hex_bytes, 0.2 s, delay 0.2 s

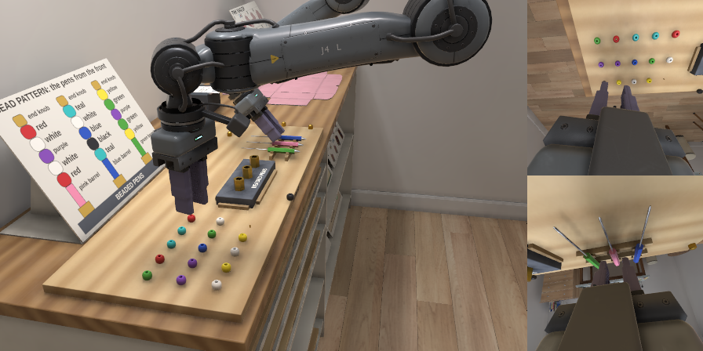R 17 437 1192, 62 77 -17, 26 0 97, 27. L -125 352 671, 0 100 0, 49 0 87, 27. Base. Camera 502, -2 42 91, 100 4 0

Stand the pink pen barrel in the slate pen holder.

807803859800800800B74800800800800800800B7A800800800
